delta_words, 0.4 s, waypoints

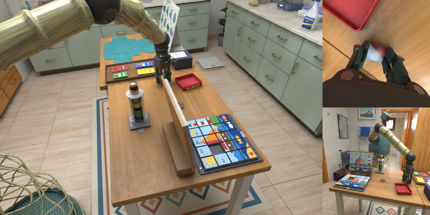R -23 628 1016, 0 100 0, -72 0 -69, 45. Base. Camera 653, -4 63 77, 100 6 0

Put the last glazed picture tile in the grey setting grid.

R up 7 tipaway 0 close 15 B500500500
